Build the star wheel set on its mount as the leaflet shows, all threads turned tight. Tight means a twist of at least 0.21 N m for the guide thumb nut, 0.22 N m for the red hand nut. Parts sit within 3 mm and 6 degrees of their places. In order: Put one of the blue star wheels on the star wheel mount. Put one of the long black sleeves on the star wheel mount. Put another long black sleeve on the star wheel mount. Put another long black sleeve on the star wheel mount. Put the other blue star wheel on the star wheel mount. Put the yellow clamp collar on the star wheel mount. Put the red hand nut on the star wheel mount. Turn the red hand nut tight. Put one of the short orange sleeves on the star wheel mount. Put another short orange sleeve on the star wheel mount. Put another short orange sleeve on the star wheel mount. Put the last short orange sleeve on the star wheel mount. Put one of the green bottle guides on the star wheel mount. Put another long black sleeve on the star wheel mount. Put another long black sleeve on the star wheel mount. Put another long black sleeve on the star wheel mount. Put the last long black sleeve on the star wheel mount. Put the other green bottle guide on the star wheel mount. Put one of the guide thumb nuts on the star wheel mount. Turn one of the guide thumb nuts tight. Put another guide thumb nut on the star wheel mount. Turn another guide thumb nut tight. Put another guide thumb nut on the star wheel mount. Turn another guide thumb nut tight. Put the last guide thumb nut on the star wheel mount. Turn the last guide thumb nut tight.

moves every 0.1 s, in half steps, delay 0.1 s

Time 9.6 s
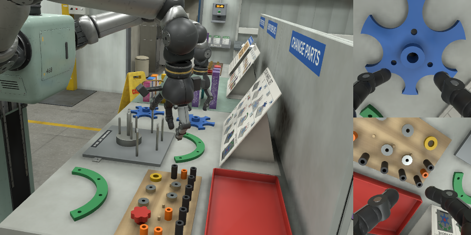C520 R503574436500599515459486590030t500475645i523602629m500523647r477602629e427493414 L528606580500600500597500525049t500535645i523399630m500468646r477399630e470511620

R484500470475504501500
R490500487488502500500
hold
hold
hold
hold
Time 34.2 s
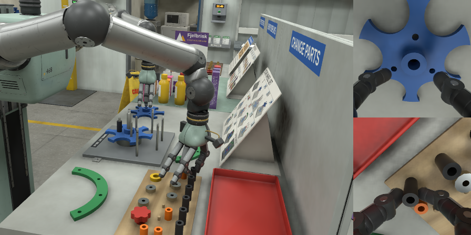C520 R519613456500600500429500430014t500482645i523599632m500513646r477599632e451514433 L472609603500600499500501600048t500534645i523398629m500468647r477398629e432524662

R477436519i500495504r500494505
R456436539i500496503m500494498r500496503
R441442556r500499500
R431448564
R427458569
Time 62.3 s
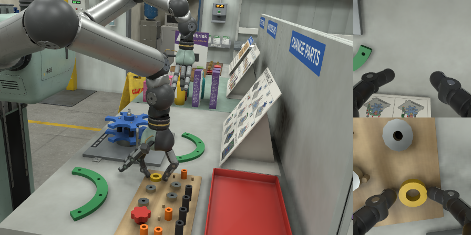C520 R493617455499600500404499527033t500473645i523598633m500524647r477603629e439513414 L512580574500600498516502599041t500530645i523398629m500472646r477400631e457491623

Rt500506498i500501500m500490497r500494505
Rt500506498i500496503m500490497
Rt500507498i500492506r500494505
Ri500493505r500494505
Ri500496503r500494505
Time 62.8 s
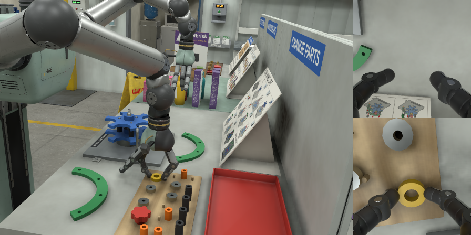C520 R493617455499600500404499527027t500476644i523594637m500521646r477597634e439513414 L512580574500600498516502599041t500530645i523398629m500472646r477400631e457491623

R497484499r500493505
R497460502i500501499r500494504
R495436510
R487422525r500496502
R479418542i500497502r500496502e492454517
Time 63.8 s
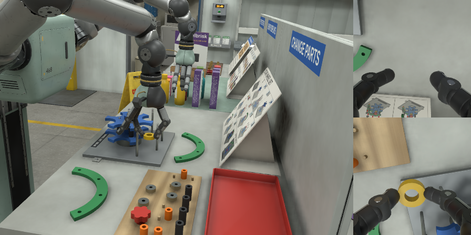C520 R484590473500600500404500527027t500476644i523583644m500521646r477582643e435496421 L512581574500600498516502599041t500530645i523398629m500472646r477400631e457491623

R453462595500500500500r500497501
R455470594
R455474594
R456480589
R461486581
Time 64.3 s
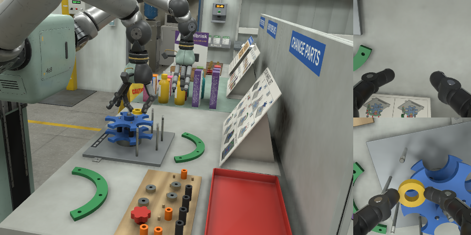C520 R472581498500600499404500527027t500476644i523587641m500521646r477578645e438488435 L512581574500600498516502599041t500530645i523398629m500472646r477400631e457491623

R465494569
R473506552
R482518532e514506529
R491520515
R495510503500500500500
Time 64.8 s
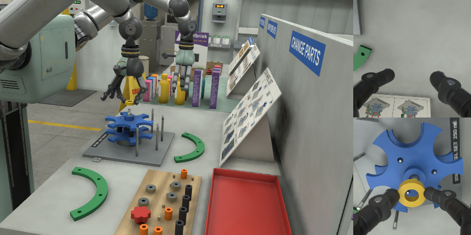C520 R465581515499600499404499527027t500476644i523587641m500521646r477578645e443488447 L512581574500600498516502599041t500530645i523398629m500472646r477400631e457491623

R496502498
hold
hold
R498504497502500499500
R498512497
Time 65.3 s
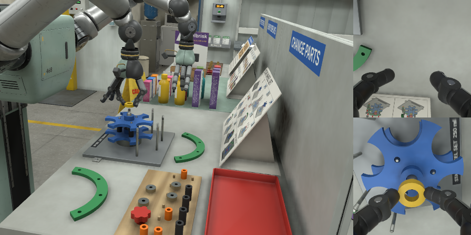C520 R464583516499600499404499527027t500476644i523587641m500521646r477578645e443488447 L512581574500600498516502599041t500530645i523398629m500472646r477400631e457491623

R498518497
R496522498
R497520499
R499514498
R499512498
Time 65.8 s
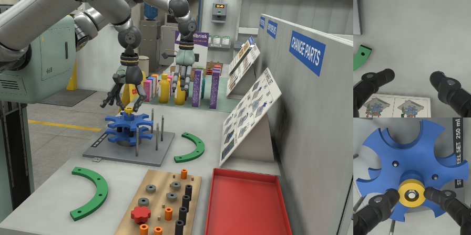C520 R464588515499600499404500527027t500476644i523587641m500521646r477578645e445491447 L512581574500600498516502599041t500530645i523398629m500472646r477400631e457491623

R496512498
hold
hold
hold
R497504499t500507498m500490497r500499500
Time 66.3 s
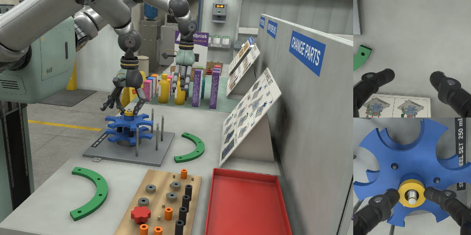C520 R464590515499600500404500527027t500476644i523587641m500521646r477578645e446492447 L512581574500600498516502599041t500530645i523398629m500472646r477400631e457491623

R497508499t500505499i500501499m500492498
Rt500502500m500497500r500501500
Rt500499500i500501500m500501500r500501500
hold
Rt500499500m500501500
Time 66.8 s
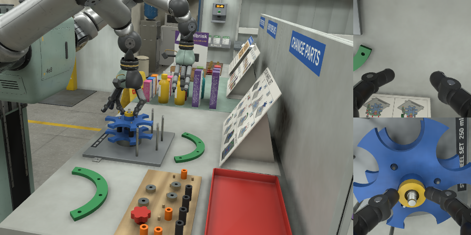C520 R464591515499600500404500527028t500476645i523585643m500522647r477579645e447493447 L512581574500600498516502599041t500530645i523398629m500472646r477400631e457491623

Rt500499500m500501500
Rt500497500i500499501m500503500
Rt500494500i500505497m500506500r500508496
Rt500495500i500510493r500514492
Rt500497500i500507495r500514492
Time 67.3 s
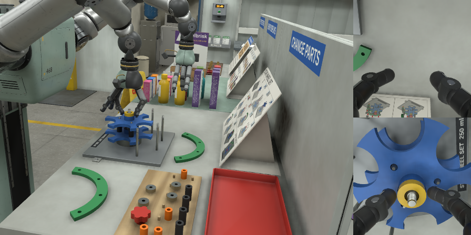C520 R464591515499600499404500527037t500471645i523589640m500527646r477583643e447493447 L512581574500600498516502599041t500530645i523398629m500472646r477400631e457491623

Ri500505496r500513491
Ri500505496r500511492
Ri500507494r500508493
Ri500506494r500505496
hold
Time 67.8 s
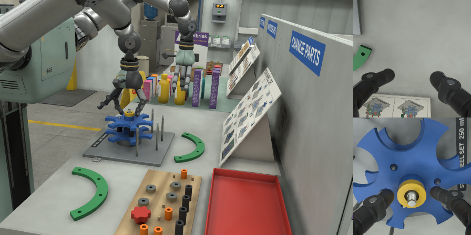C520 R464591515499600499404500527041t500470645i523599632m500529646r477600631e447493447 L512581574500600498516502599041t500530645i523398629m500472646r477400631e457491623

R499494498t500498500i500504496m500502500
R499470498t500495500i500504496m500505500
R499446491502498499500t500495500i500504496
R506460456502490499500
R513486419500480500500e467490436
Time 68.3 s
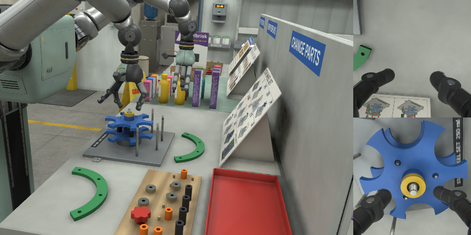C520 R465584514500600500403500526049t500466645i523598633m500533646r477602629e445490446 L512581574500600498516502599041t500530645i523398629m500472646r477400631e457491623

R517506398501476502500
R517512395500474500500i500504496
R515518396498474501500
R518520397498476501500
R518522397500476500500e466516438
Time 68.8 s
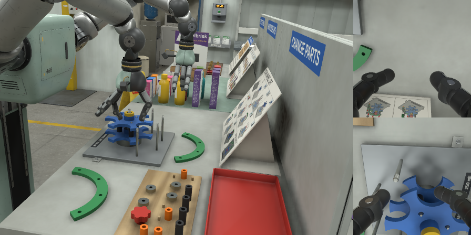C520 R470587487499600500400499503051t500465645i523598633m500533646r477602629e435491426 L512581574500600498516502599041t500530645i523398629m500472646r477400631e457491623

R517522398499474498500i500506494e465516444
R517522398499474498500e467518450
R518524397499476498500i500504496e467522455
R519524398499476498500i500504496e470522460
R518524400500474500500e473522465
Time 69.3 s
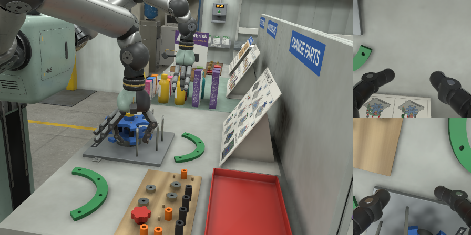C520 R476594458500600501402500480051t500465645i523599633m500533646r477602629e425496410 L512581574500600498516502599041t500530645i523398629m500472646r477400631e457491623

R518522400500474500500i500504496
R518524400499476498500
R518526400497476499500
R517526402497474499500e491536475
R516524405500476500500i500504496e493534478
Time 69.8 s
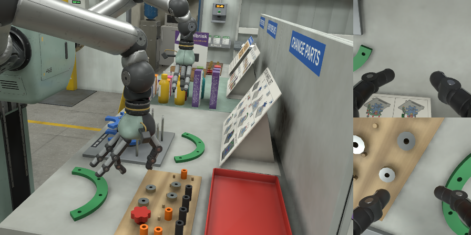C520 R481601431499600500410499457051t500465645i523598633m500533646r477602629e418503401 L512580573500600498516502599041t500530645i523398629m500472646r477400631e457491623

R516522412500478500500e496524486
R513518426499480498500e500526488
R510516437499484498500e501526490
R509512450499488498500i500504496e505518497
R507508462497490499500
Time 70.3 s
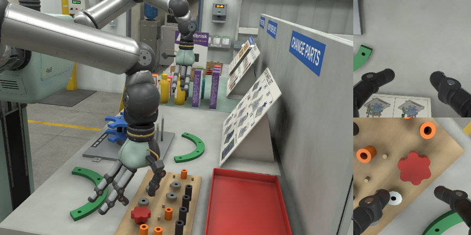C520 R485607409499600501419500441051t500465645i523598633m500533646r477602629e416511396 L512581573500600498516502599041t500530645i523398629m500472646r477400631e457491623

R502504480
hold
Ri500504496
hold
hold
hold
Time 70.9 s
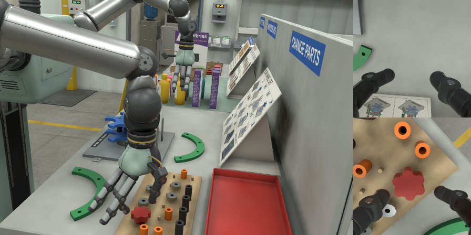C520 R486608405499600500421499439051t500465645i523597634m500533646r477602629e416512396 L512581573500600498516502599041t500530645i523398629m500472646r477400631e457491623

R498496504
R499496506i500504496
hold
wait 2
R501510502500498500500i500504497
R506520501e514520500
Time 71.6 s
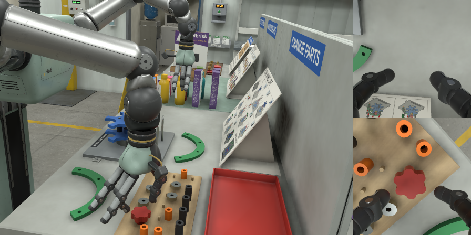C520 R486607406499600500421499439051t500465645i523597634m500533646r477602629e416512396 L512581573500600498516502599041t500530645i523398629m500472646r477400631e457491623

R503522501e513524499
R500520500t500502500i500504496m500498500e508520497
R498514501t500505500m500495500
R497508502t500508500m500492500
R497504502t500504500m500499500
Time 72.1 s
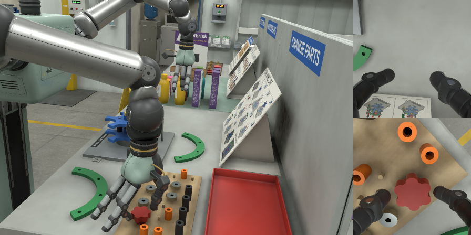C520 R487613406499600500422499438048t500466645i523599632m500532646r477602629e418516395 L512581573500600498516502599041t500530645i523398629m500472646r477400631e457491623

Rt500504499i500503498m500494499r500499501
R498500501t500506499i500499501m500490498r500495504
Ri500495504r500492506
Rt500506499i500493506m500489498
Rt500506499i500493505r500494505
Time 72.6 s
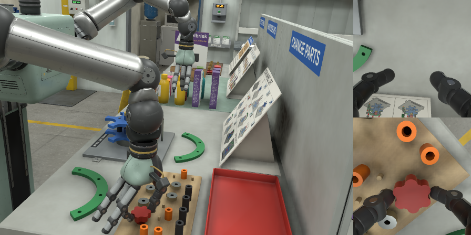C520 R487614406499600500422499438040t500470645i523598633m500528646r477597634e418516395 L512581573500600498516502599041t500530645i523398629m500472646r477400631e457491623

R498494501i500494504r500493504
R499474506500496500500r500493504
R497452514500490500500r500493504
R490446541502474499500r500493504
R483450572502456499500
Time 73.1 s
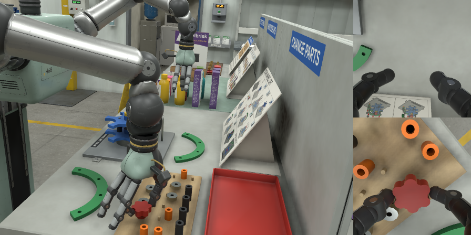C520 R487609407499600500424499435039t500470645i523585642m500527647r477587640e417514396 L512581573500600498516502599041t500530645i523398629m500472646r477400631e457491623

R479454591500446500500i500504498r500493504
R477458599498444501500
R477462604500442500500e517464527
R478464605500440500500
R477464604502442499500i500499500
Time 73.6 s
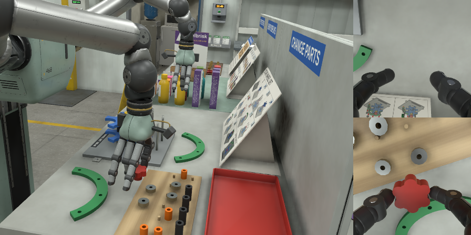C520 R482597431500600500463500407039t500470645i523588641m500527647r477579645e418506399 L512581573500600498516502599041t500530645i523398629m500472646r477400631e457491623

R477466604503442501500
R476468605501442502500i500498501
R477468606500442500500i500495502e532462548
R478468605500440500500e531462554
R477470604501442502500i500495502e532468555
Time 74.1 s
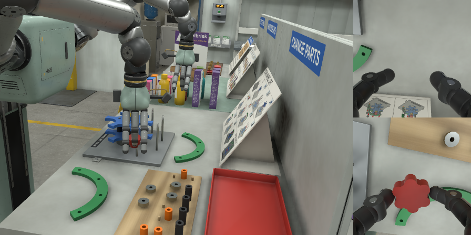C520 R476588459500600499518499402039t500470645i523585642m500527647r477579645e424497409 L512581573500600498516502599041t500530645i523398629m500472646r477400631e457491623

R476472605501442502500i500495502e533470560
R477472604502442499500e531470561
R478474605502442499500e531470568
R477476606501442502500
R479478598500446500500
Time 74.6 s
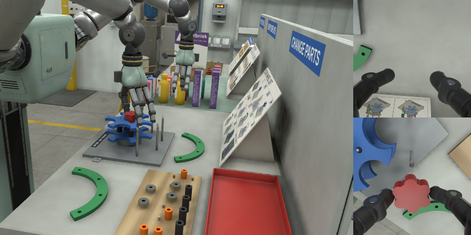C520 R470581488500600500567499426039t500470645i523578644m500527647r477579645e432487426 L512580574500600498516502599041t500530645i523398629m500472646r477400631e457491623

R478482594502448499500
R481488580503456501500
R483494567501462502500
R488506545500474500500
R492514529502482499500
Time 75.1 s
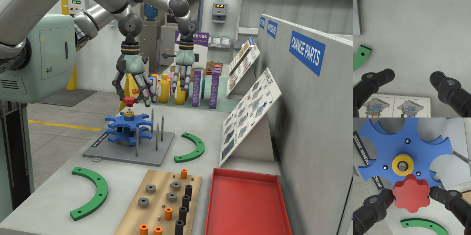C520 R465578512500600499593500463039t500470645i523578645m500527647r477579645e438483445 L512581574500600498516502599041t500530645i523398629m500472646r477400631e457491623

R496512512
hold
R496498498500500500500
R496498498
hold
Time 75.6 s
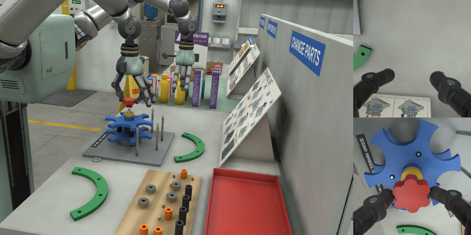C520 R464580516500600500596500471039t500470645i523578645m500527647r477579645e440483448 L512581574500600498516502599041t500530645i523398629m500472646r477400631e457491623

R498502497
R498506497
R498508497
R498506497
R498506497
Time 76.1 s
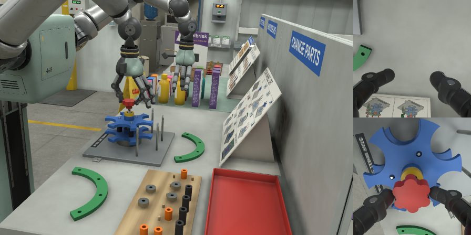C520 R464581516500600500596500471039t500470645i523578645m500527647r477579645e440484448 L512581574500600498516502599041t500530645i523398629m500472646r477400631e457491623

R497506499
R497506499
hold
hold
R496500498
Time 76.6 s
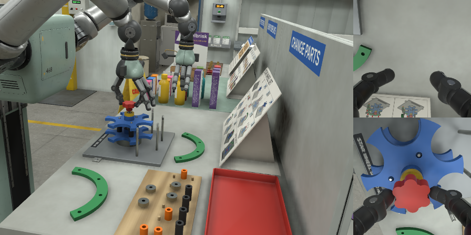C520 R464583516500600500596500471039t500470645i523578645m500527647r477579645e441485448 L512581574500600498516502599041t500530645i523398629m500472646r477400631e457491623

hold
hold
hold
hold
R498498497
R497500495
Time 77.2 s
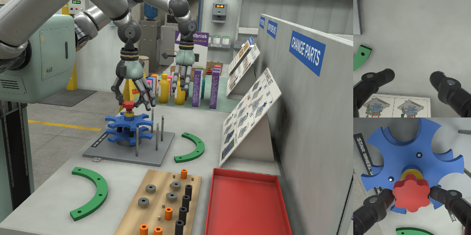C520 R464583516500600500596500471039t500470645i523578645m500527647r477579645e441485448 L512581574500600498516502599041t500530645i523398629m500472646r477400631e457491623

R497500495
hold
hold
R498502497t500508498m500488497
R498504497500508500500t500511497m500484495
R496504498498546501500e505506504
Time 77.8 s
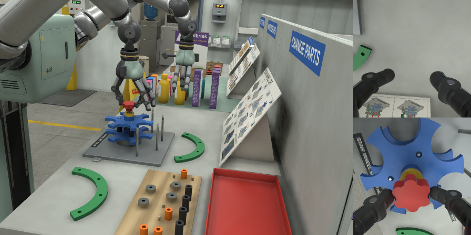C520 R464583515500600500596500470039t500470645i523578645m500527646r477579645e441485447 L512581574500600498516502599041t500530645i523398629m500472646r477400631e457491623

R497502495497588499500t500512497m500483495
R497500495499608498500
R498500497500610500500
R498502497500612500500
R498500497500614500500e509512499
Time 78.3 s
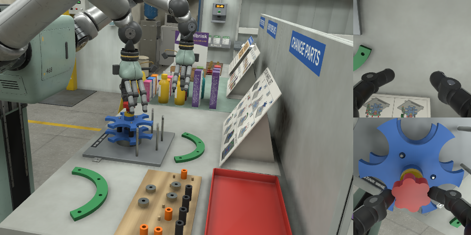C520 R464584516499600499542500409038t500470645i523578645m500526646r477579645e444489447 L512581574500600498516502599041t500530645i523398629m500472646r477400631e457491623

R498500497500614500500e498496501
R498502497498612501500
R498500497498612501500e508512497
R498500497500614500500e499500498
R498502497499614498500e497496499
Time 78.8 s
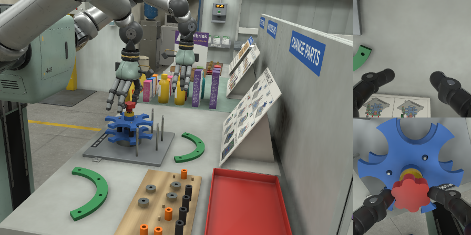C520 R464584516498600500443499418038t500470645i523578645m500526646r477579645e445491446 L512581574500600498516502599041t500530645i523398629m500472646r477400631e457491623

R498500497497614499500
R498500497498614501500e503506498
R498502497500612500500e498498497
R498500497500612500500
R498500497500614500500e508514495
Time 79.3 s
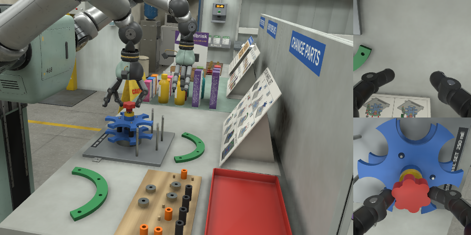C520 R464584516499600501400498509038t500470645i523578645m500526646r477579645e445490446 L512581574500600498516502599041t500530645i523398629m500472646r477400631e457491623

R498502497500612500500e500500500
R498500497500612500500e498496501
R498500497500612500500
R498500497501612502500e502504499
R497500495501612502500e495494503
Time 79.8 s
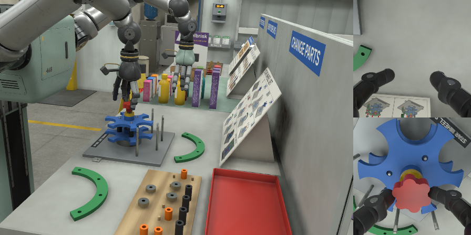C520 R464584516500600502458498591038t500471644i523578645m500527646r477579645e445492445 L512581574500600498516502599041t500530645i523398629m500472646r477400631e457491623

R497500495500612500500
R498500497500612500500e500500504
R498500497500614500500e497492507
R498500497500612500500
R498500497500606500500t500507499m500487497e509512499
